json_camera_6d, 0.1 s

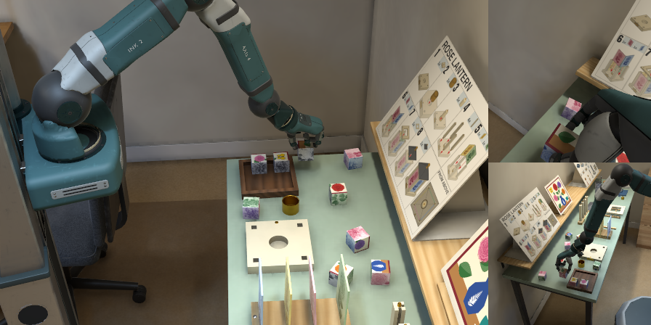R 162 -48 1770, 2 57 82, 99 -10 5, 22, tips 15 20 124, 15 72 125, 6 43 69. Base. Camera 1129, -4 -80 -60
{"arm": {"position": [0.162, -0.048, 1.770], "rotation": [-0.112, -0.813, 0.572, 0.994, -0.101, 0.051], "gripper": 0.022, "thumb": [0.015, 0.020, 0.124], "index": [0.015, 0.072, 0.125], "middle": [0.006, 0.043, 0.069]}, "base": [0.000, 0.000, 0.000]}

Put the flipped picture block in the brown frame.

{"arm": {"position": [0.110, -0.067, 1.761], "rotation": [-0.127, -0.825, 0.550, 0.992, -0.107, 0.069], "gripper": 0.008, "thumb": [0.015, 0.024, 0.124], "index": [0.015, 0.067, 0.124], "middle": [0.006, 0.043, 0.069]}, "base": [0.000, 0.000, 0.000]}
